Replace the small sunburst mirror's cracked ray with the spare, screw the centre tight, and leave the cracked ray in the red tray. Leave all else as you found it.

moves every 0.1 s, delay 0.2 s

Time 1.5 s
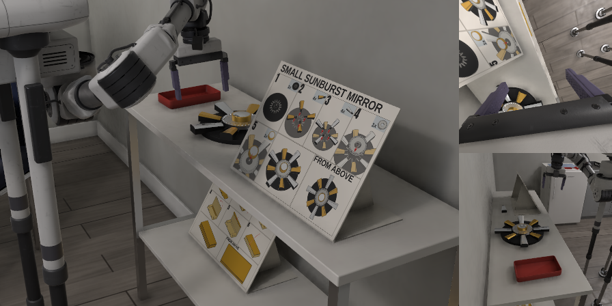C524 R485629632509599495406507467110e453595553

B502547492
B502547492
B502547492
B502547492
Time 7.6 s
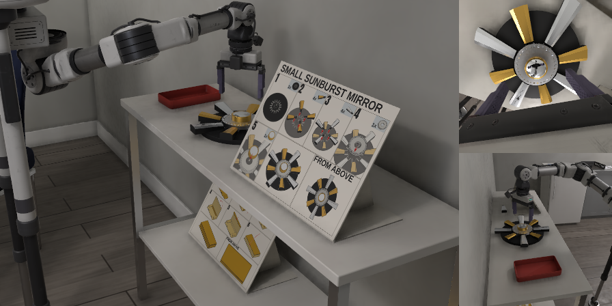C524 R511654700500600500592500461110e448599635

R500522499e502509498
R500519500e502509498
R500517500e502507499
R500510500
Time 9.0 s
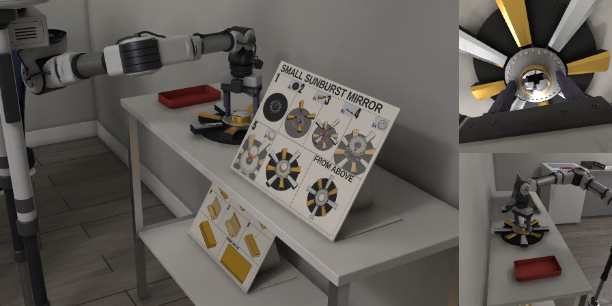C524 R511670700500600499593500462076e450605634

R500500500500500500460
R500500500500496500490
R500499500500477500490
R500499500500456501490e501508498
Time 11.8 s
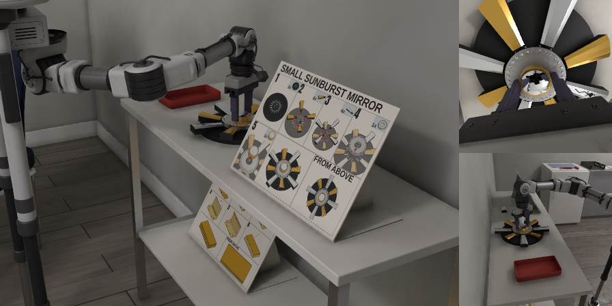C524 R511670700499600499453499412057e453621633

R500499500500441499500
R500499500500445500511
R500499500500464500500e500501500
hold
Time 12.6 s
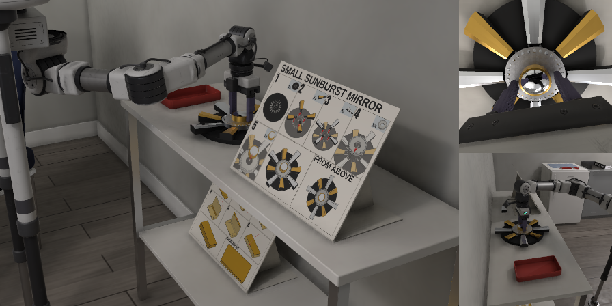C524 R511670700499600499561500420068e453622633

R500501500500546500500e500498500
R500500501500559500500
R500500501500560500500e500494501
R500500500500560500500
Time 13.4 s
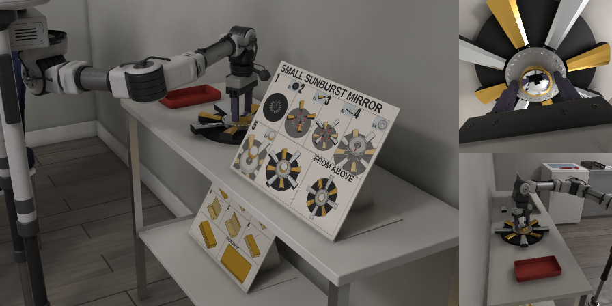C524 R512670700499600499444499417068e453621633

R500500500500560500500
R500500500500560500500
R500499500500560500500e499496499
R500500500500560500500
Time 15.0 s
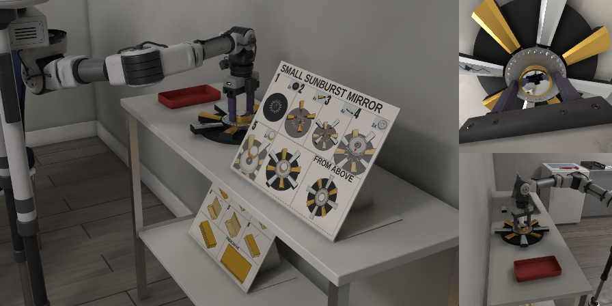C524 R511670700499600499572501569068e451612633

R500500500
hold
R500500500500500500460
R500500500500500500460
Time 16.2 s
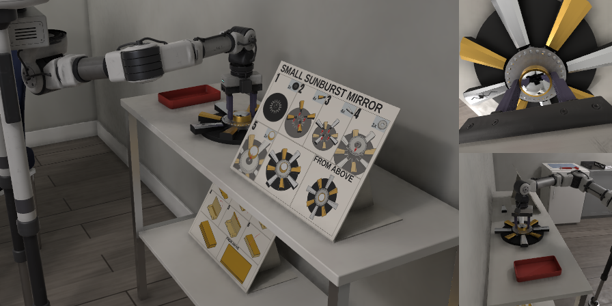C524 R511670700499600499594501533057e451609634

R500500500500496500490
R500500500500476500490
R500500500500455500500e500505498
R500500500500443500500
R500500500500441500500
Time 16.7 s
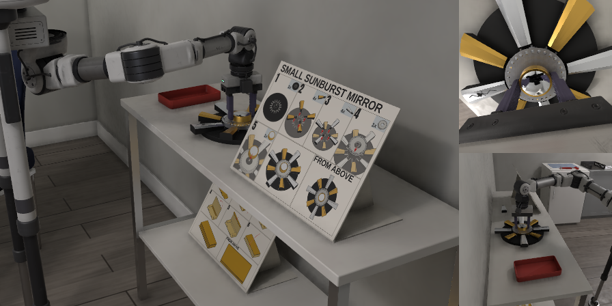C524 R511670700499600499590501544057e451610633

R501500500500440500500e501508499
R501500500500440500500
R501500500500440501500e501505500
R501500500500441501500
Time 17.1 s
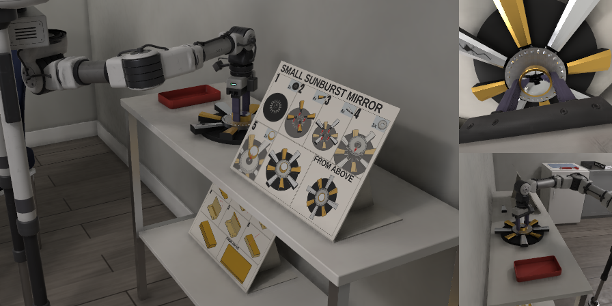C524 R511670700499600499530501595057e452614633

R501500500500441500500e502506501
R501500500500440500500
R501500501500440500500e501503501
R501500501500440500500
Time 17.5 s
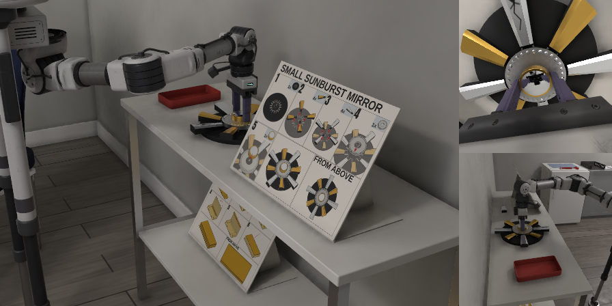C524 R511670700499600499449500586057e452616633

R501500501500440500500
R501500501500440500500e501506500
R501500501500440500500
R501500501500440500500e501502501
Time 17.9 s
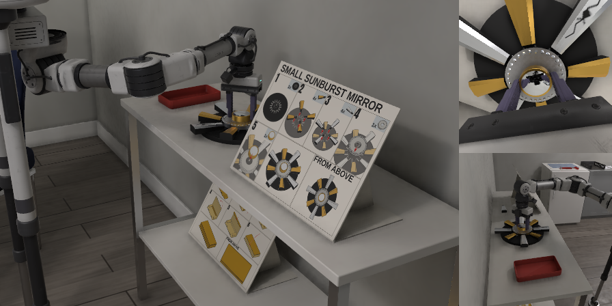C524 R511670700499600499402499520057e452619633

R501500501500440500500
R500500501500440500500e501502501
R500500501500440500500
R500500501500440501500e500502500
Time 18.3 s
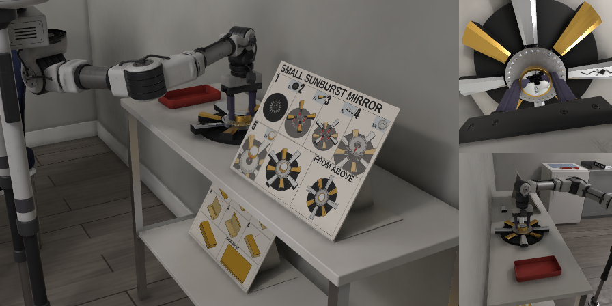C524 R511670700499600499420499440057e453620633

R500500501500440501500
R500500501499444500500e500501500
R500500501499464500500
R500500501499485500500
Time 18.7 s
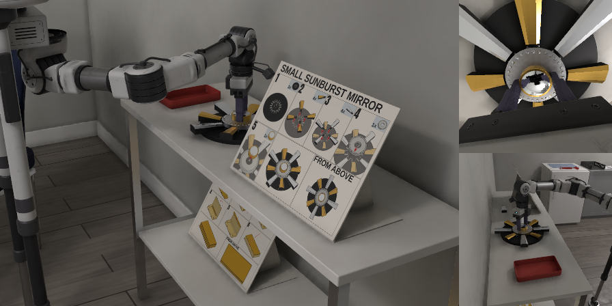C524 R511670700499600500491500400057e453622633

hold
hold
R500500501500500500511
hold
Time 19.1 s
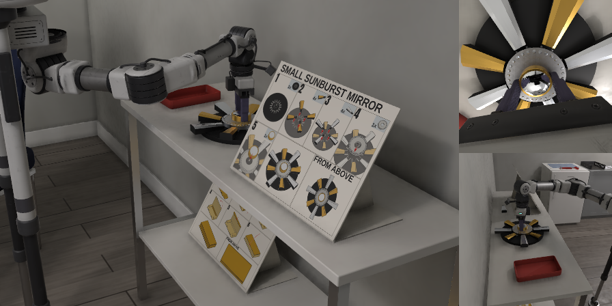C524 R511670700499600500523500403057e453622633

hold
hold
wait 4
R500500500499504500500
R500500500500524500500
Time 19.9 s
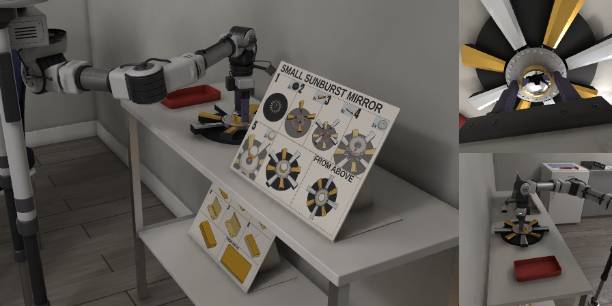C524 R511670700499600500524500403068e453622633

R500500500500545500500e499498499
R500500499500557500500
R500499500500559500500e500494501
R500500500500560500500
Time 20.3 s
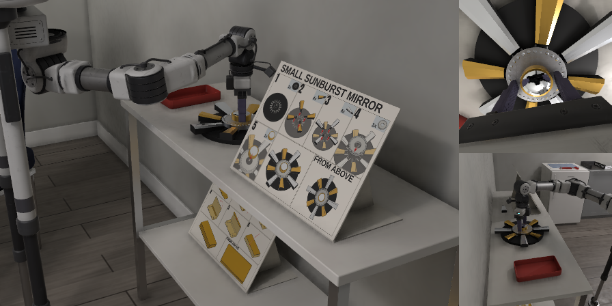C524 R511670700499600499493499400068e453622633

R500500499500560500500e499493500
R500500499500560500500
R500500500500560500500e499493500
R500500500500560500500
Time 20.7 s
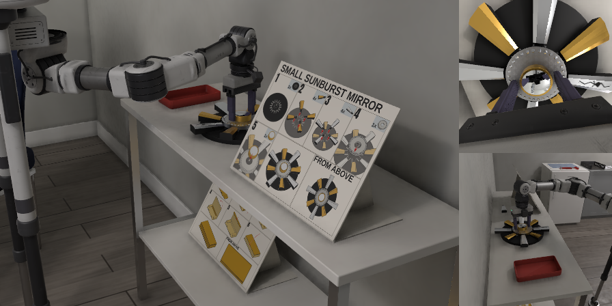C524 R511670700499600499421499438068e453620633

R500500500500560500500
R500500499500560500500e499496499
R500500500500559500500
R500500500500559499500e499492500
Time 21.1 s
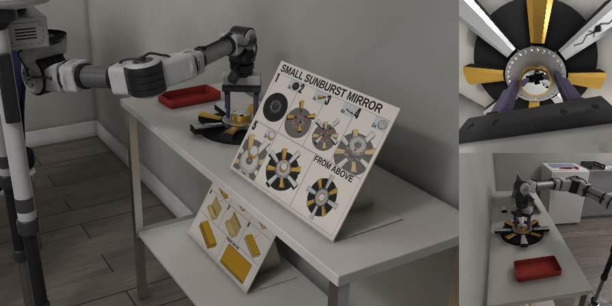C524 R511670700499600499402499518068e452619633

R500501500500560500500
R500499499500560500500e498491500
R500499500500560500500
R500500500500560499500e498491500
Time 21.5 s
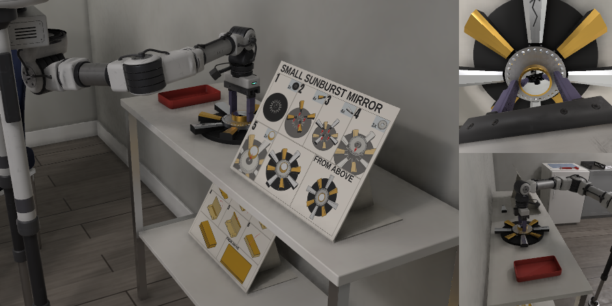C524 R511670700499600499447500585068e452616633

R500500501501560500500
R499500500501559500500e498493499
R500500500500559500500
R500500500500560500500e498489501
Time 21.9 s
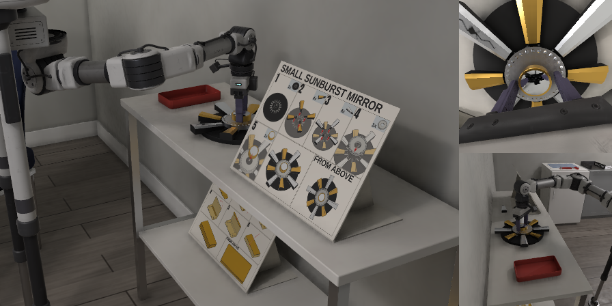C524 R511670700499600499528501596068e452613633

R500500500500556500500
R500500499500537500500
R500500500
hold
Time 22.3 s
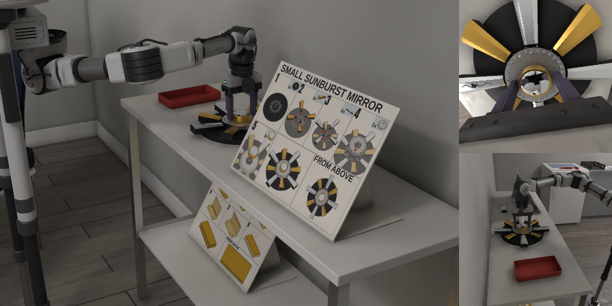C524 R511670700499600499589501545068e451610633

R500500500500500500460
R500500500500500500460
R500500500500500500460
hold
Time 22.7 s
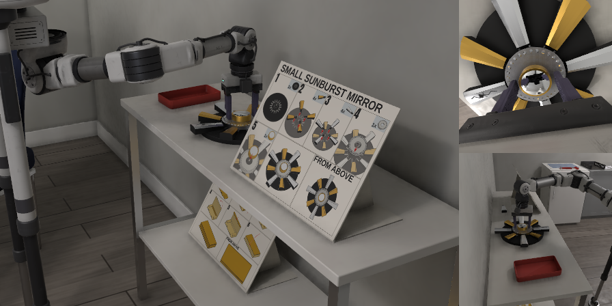C524 R511670700499600499595501533068e451610633

R500500501500500499490
R500500501500500499490
R500500500500496500490
R500500500500476500500
R500500500500455500500e500506498
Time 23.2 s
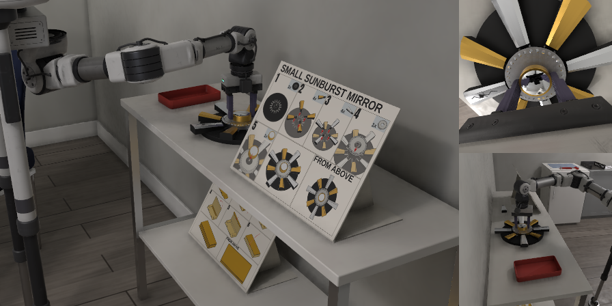C524 R511670700499600499594501533057e451610633

R500500500500443500500
R500500500500441500500e501507499
R500500500500440500500
R500500500500440500500e501507499
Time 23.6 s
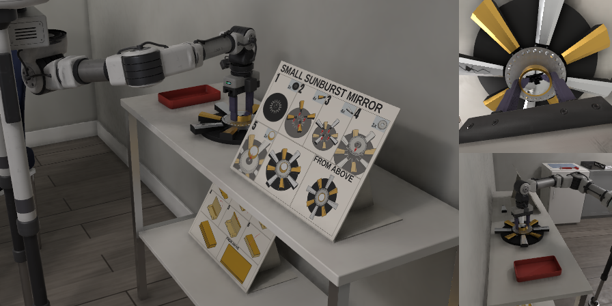C524 R511670700499600499558501582057e451612633

R500500500500440500500
R500500500500440501500e501505500
R500500500500440501500
R500500500500441500500e501505500
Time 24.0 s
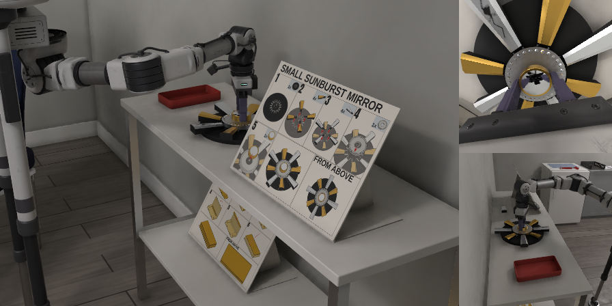C524 R511670700500600499478500598057e452615633

R500500500500441500500
R500500500500440500500e501502501
R501500500500440500500
R501500500499440500500
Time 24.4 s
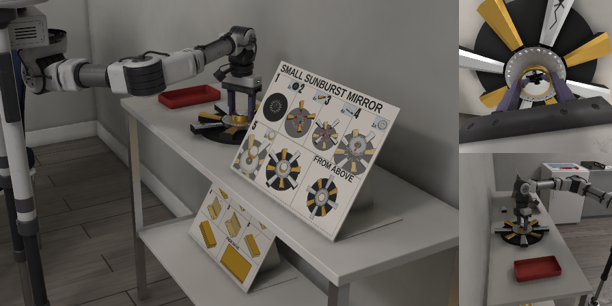C524 R511670700499600500413499549057e452618633

R501500500499440500500e501504501
R501500500500440500500
R501500500500440500500e501502501
R501500500500440500500
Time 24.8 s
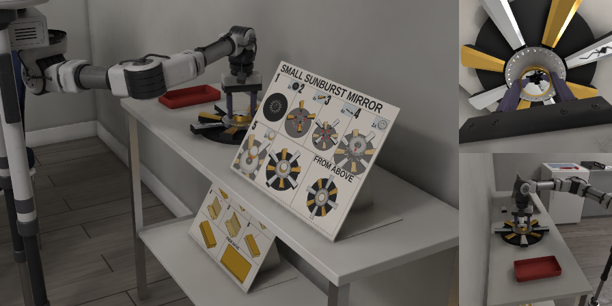C524 R511670700499600499405499468057e452620633

R501500500500440500500e502503502
R501500500499441500500
R501500500499441500500e501502501
R501500500499444500500
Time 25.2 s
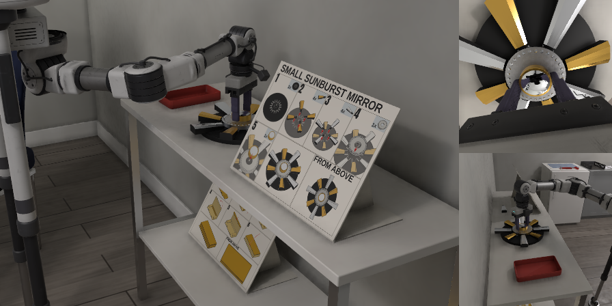C524 R511670700499600500461499408057e453621633

R501500500499463500500
R501500501499485500500
hold
hold
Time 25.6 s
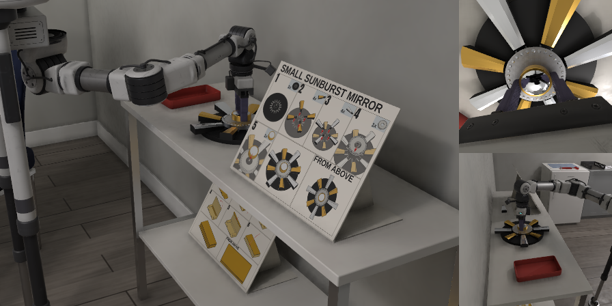C524 R511669700499600500522500403057e453623633

R501500500499500500511
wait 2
R500500501
R499500501500504500500
R500500500500523500500e498495498
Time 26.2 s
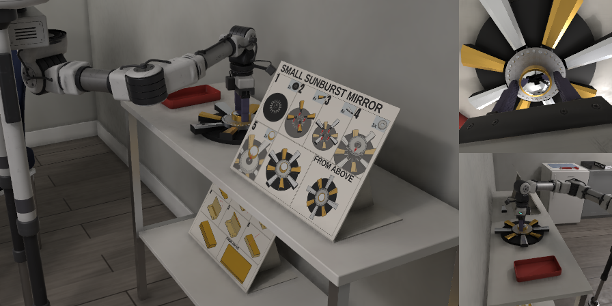C524 R512669700499600499523500403068e453623633

R500500500500545500500
R501499500500557500500e500495501
R500500500500560499500
R500500500500560499500e498495498
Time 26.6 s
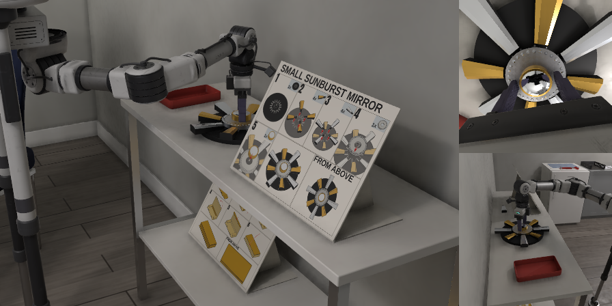C524 R511669700499600499493499400068e453622633

R500500500500560500500
R501500499500560500500e500493501
R500501500500560500500
R500499500500559500500e499494500
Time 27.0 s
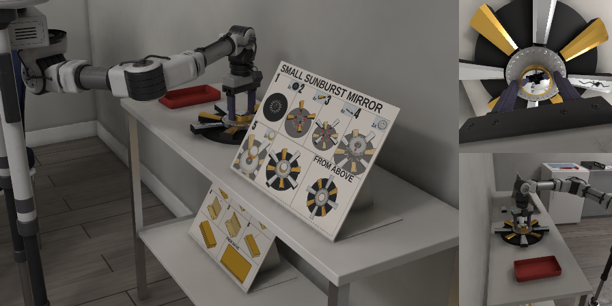C524 R511669700500600499421499439068e453620633

R500499500501559500500
R500500500500560500500e499494500
R500501500500560500500
R500500500500560500500e499493500
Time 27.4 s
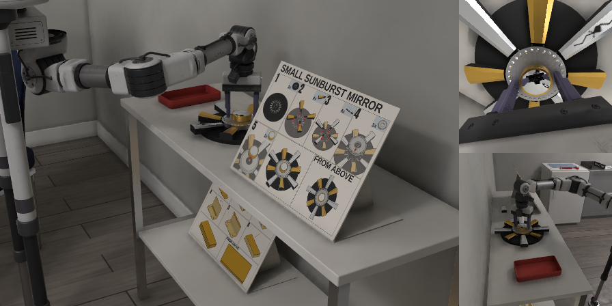C524 R512669700499600499401499517068e452618633

R500500500500560500500
R500500499500560500500e499494500
R500500500500559500500
R500500500500559499500e498491500
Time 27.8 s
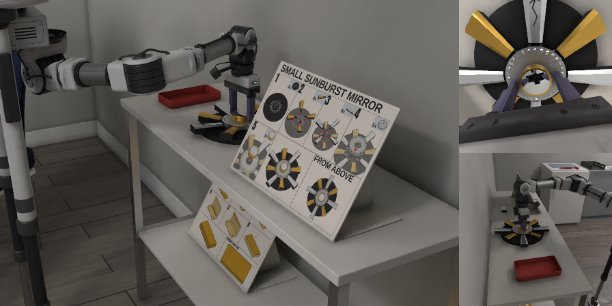C524 R512669700499600499447500585068e452616633

R499500500500560499500
R499500500500560500500e498491500
R500500500501560500500
R500499500501560500500e498491500
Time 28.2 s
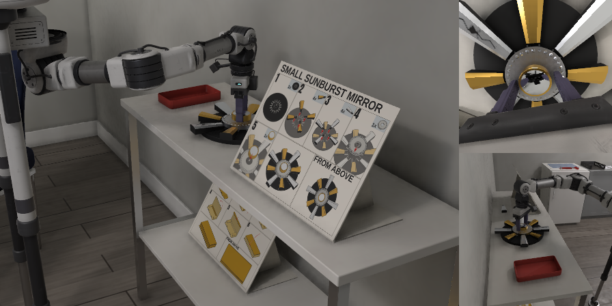C524 R511670700499600499528501596068e452613633

R500500500500556500500
R500499500500536500500
R500500500500515500500
hold
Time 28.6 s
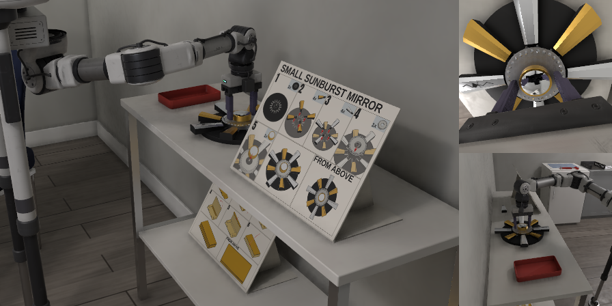C524 R511669700499600499589501545068e451610633

R500500500500500500460
R500500500500499500460
R500501500500499500460
hold
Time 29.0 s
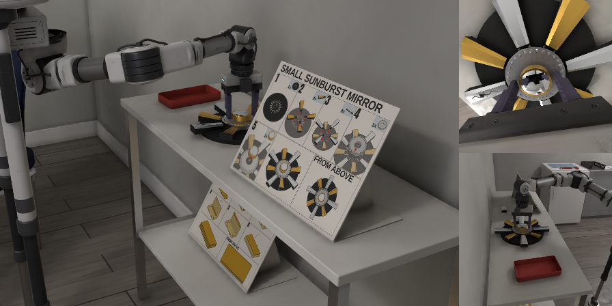C524 R511669700499600499595501533068e451610633

R500500500500500500490
R500500500500500500490
R500500500500496499490
R500500500500477500500e500501500
R500500500500456500500
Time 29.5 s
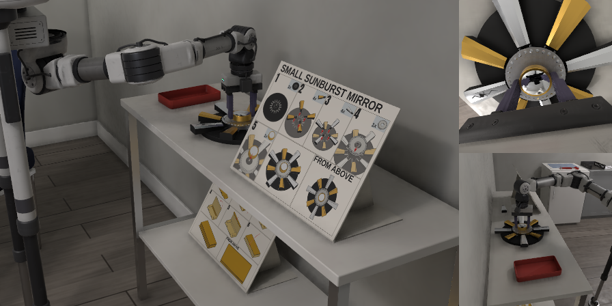C524 R511669700499600499594501533057e451610633

R500500500500443500500e501507499
R500500500500440500500
R500500500500440500500e501507499
R501500500500441500500
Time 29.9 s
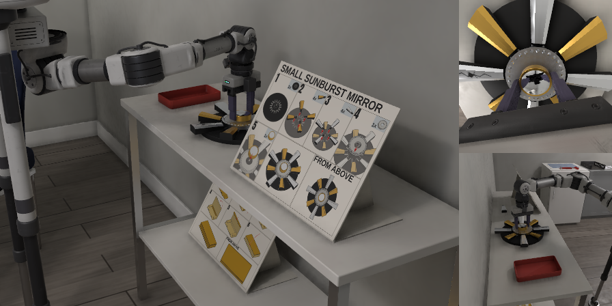C524 R511669700499600499566501575057e451612633

R501500500500440500500e501505500
R501500500500440500500
R501500500500440500500e501505500
R501500500500441500500
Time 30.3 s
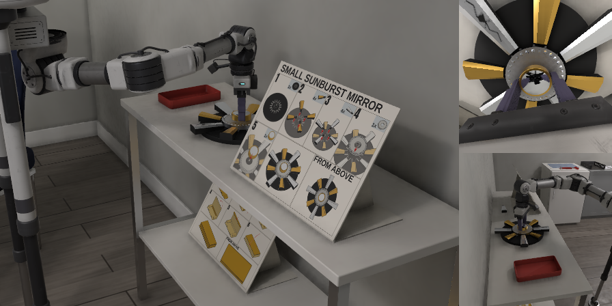C524 R511669700499600499488501599057e452615633

R501500500500440500500e501505500
R501500500500440500500
R501500500499440500500e501503501
R501500500499441500500
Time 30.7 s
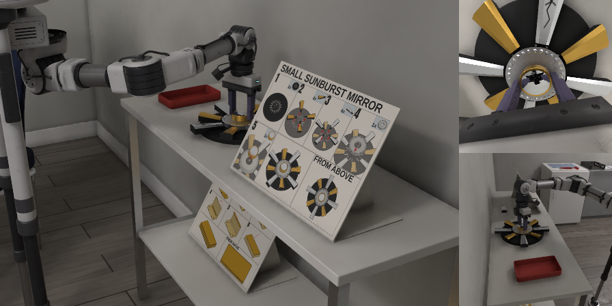C524 R511669700499600500418500558057e452618633

R501500500500440500500e501503501
R501500500500440500500
R501500500500440500500e501502501
R501500500500440500500
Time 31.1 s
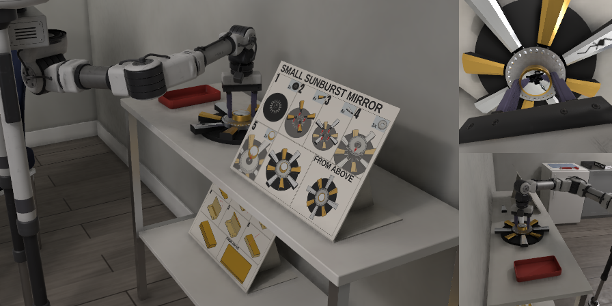C524 R511669700499600499402499478057e452620633

R501500500500440500500e502502502
R501500500499441500500
R501499500499441500500e500502500
R500499501500444500500
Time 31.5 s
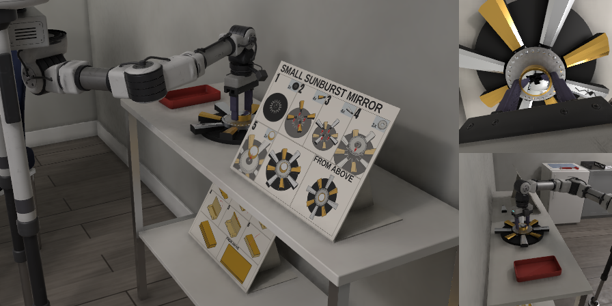C524 R511669700499600500451499413057e453621633

R500499500500463500500
R500499500500485500500
hold
R500500500500500500500
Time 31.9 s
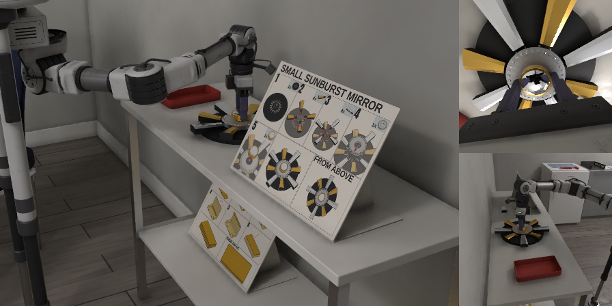C524 R511669700499600499521499402057e453623633

hold
R500497500
R500492500e500493501
R499485501500499500500e500488502
R496480503500498500500
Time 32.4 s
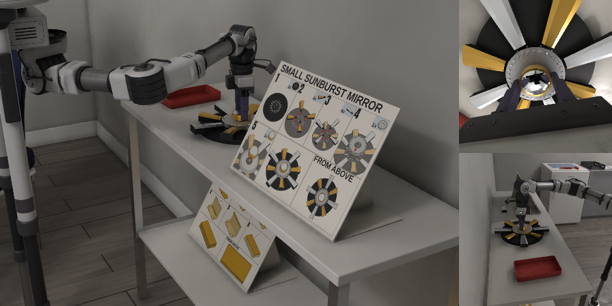C524 R511668700499600499523499403057e453623633

R486478509500495500500
R471482518500489500500
R460489524500484500500e498495498
R455494527500482501500e499497499
